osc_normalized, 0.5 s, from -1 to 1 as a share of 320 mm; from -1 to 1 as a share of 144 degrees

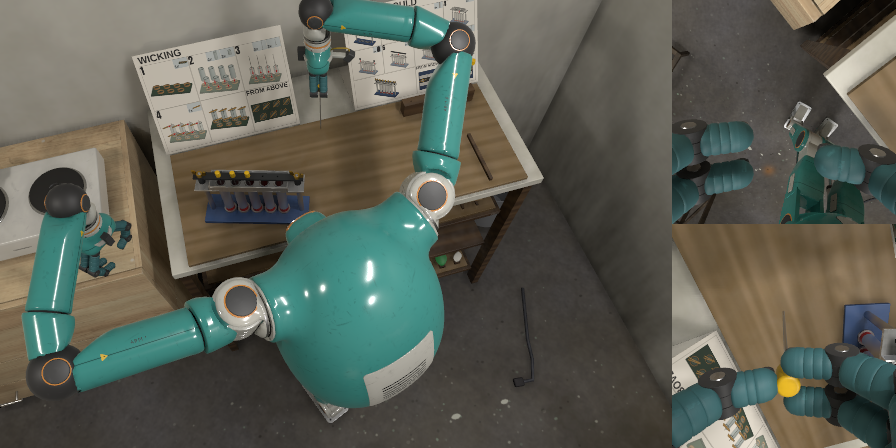R 424 -205 1194, 1 0 -100, -82 58 -1, 1, tips 0 -11 129, 12 7 130, -12 7 130. L 325 399 1124, 1 0 -100, 49 -87 0, 32, tips 0 25 129, 12 -24 131, -12 -24 131. Base. Camera -369 249 2193, 40 -25 -88, -55 -84 -2

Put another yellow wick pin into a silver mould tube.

[0.024, 0.431, 0.057, 0.002, 0.002, 0.000, 1.00, 0.000, 0.000, 0.000, 0.000, 0.000, 0.000, 0.000, 0.000, 0.000, 0.000, 0.000, 0.000, 0.000, 0.000, 0.000, 0.50, 0.000, 0.000, 0.000, 0.000, 0.000, 0.000, 0.000, 0.000, 0.000, 0.000, 0.000, 0.000]
